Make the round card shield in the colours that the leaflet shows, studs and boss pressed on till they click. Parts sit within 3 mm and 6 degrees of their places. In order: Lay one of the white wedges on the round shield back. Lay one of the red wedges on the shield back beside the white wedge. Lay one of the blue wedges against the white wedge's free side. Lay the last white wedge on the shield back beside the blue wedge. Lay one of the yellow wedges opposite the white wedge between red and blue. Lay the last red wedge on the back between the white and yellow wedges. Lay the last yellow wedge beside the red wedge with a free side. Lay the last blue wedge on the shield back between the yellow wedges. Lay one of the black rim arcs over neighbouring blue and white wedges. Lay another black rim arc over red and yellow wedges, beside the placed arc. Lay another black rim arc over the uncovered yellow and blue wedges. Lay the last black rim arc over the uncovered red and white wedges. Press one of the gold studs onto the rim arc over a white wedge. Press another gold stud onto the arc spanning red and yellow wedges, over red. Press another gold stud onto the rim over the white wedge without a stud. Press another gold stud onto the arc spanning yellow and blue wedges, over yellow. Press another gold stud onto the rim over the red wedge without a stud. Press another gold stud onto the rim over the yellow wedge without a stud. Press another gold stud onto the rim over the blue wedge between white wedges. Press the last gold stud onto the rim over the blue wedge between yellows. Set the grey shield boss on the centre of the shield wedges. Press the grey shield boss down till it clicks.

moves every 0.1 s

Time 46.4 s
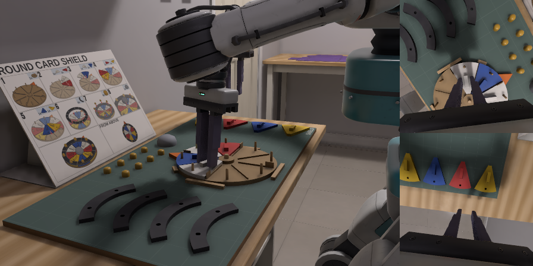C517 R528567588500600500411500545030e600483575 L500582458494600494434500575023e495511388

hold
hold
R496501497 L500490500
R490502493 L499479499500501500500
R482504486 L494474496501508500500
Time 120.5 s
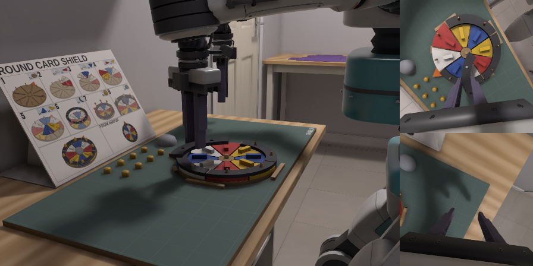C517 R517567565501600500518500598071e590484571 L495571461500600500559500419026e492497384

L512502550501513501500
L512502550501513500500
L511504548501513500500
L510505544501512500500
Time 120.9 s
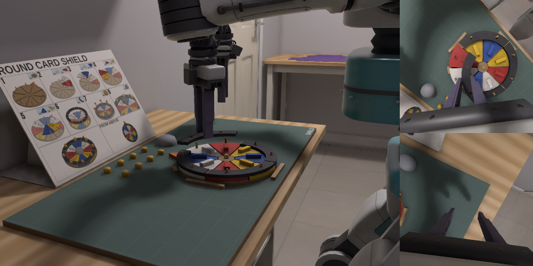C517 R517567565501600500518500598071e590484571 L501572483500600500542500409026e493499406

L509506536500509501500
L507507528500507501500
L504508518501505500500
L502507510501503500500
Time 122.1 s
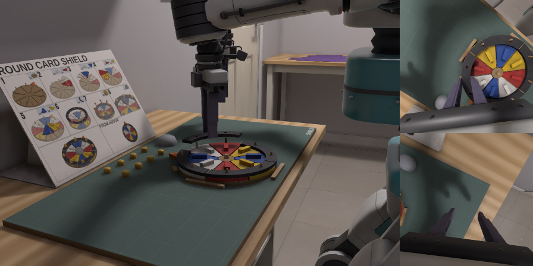C517 R517567565501600500518500598071e590484571 L504576494500600500532500405026e498501420

L500502500
L500503500
L500504500
L500505500
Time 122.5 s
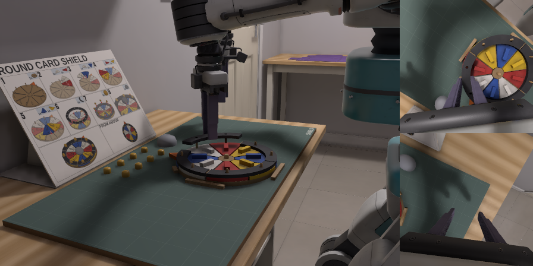C517 R517567565501600500518500598071e590484571 L504578494500600500532500405026e498501420

L500505500
L500505501
L500505501
L500505500
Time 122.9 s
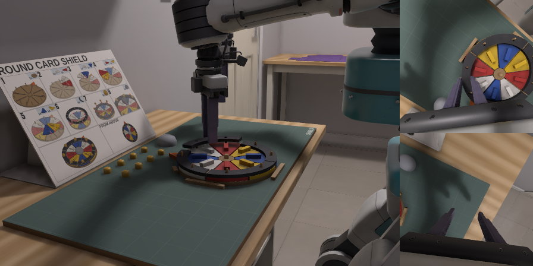C517 R517567565501600500518500598071e590484571 L504580494500600500532500405026e498502420

L500505500
L500505500
L500505500
L500504499
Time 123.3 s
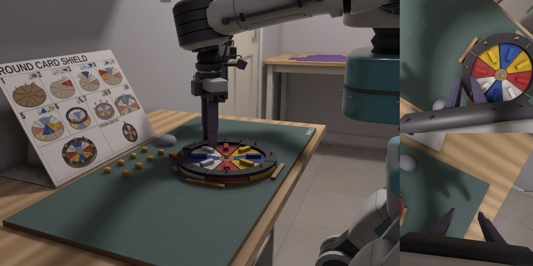C517 R517567565501600500518500598071e590484571 L504582494500600500532500405026e498504420

hold
hold
L500501500500500500511
hold
hold
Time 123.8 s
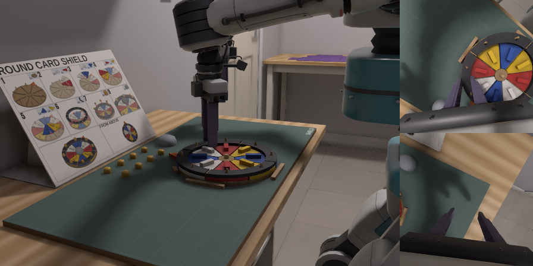C517 R517567565500600500518500598071e590484571 L504582494500600500532500405034e498504420

hold
hold
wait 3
L500489500
L499479500500500500496
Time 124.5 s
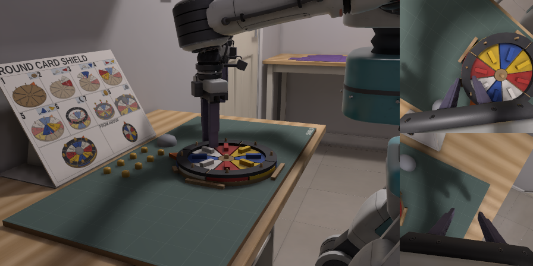C517 R517567565501600500518500598071e590484571 L504581494500600500532500405037e498503420

L492477499500502500500
L482481498500504500500
L466488496500507500500
L454493495500510500500
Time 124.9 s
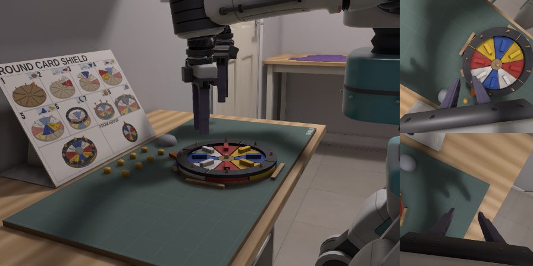C517 R517567565500600500518500598071e590484571 L495573493500600500526500404037e497498418

L451499494500510500500
L454504495500510500500
L463509496500509501500
L473512497500506501500
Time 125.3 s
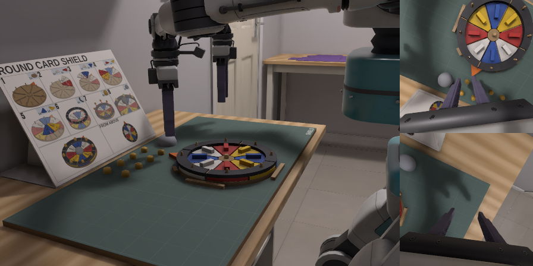C517 R517567565501600500518500598071e590484571 L476574491501600500512500401033e497498420

L484512498500503501500
L492510499500502501500
hold
hold
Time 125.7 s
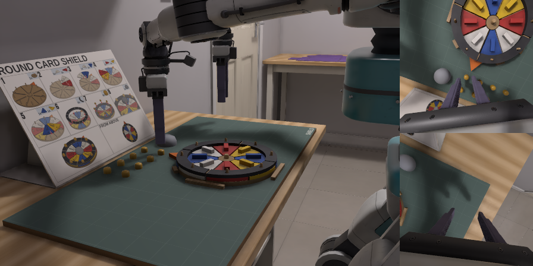C517 R517567565501600500518500598071e590484571 L471578491500600500508500400033e498500422

L500500500
hold
hold
L500504500
L500509500
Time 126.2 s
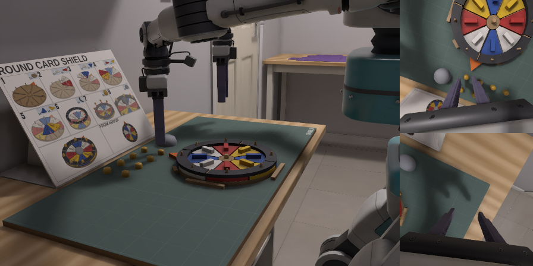C517 R517567565501600500518500598071e590484571 L471579491500600500508500400033e498500422

L500511500
L500511500
L500514500
L499515500
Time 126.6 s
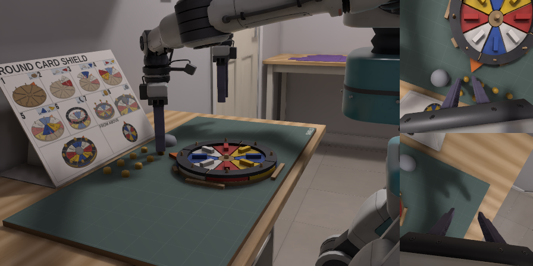C517 R517567565501600500518500598071e590484571 L471584491500600500508500400033e499503423

L500509500
L500503500
hold
L500500500500500500467
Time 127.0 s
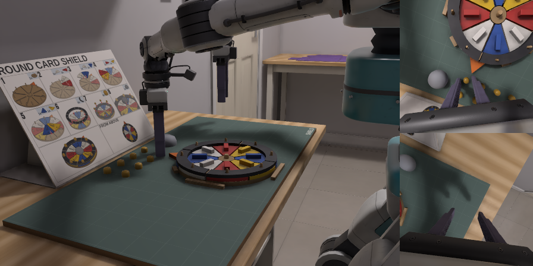C517 R517567565501600500518500598071e590484571 L471586491500600500508500400033e500504423

hold
hold
hold
hold
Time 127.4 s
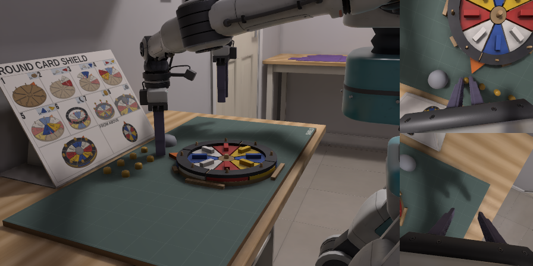C517 R517567565501600500518500598071e590484571 L471586491500600500508500400016e500504423

hold
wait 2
L500495500
L500489500
L500483500
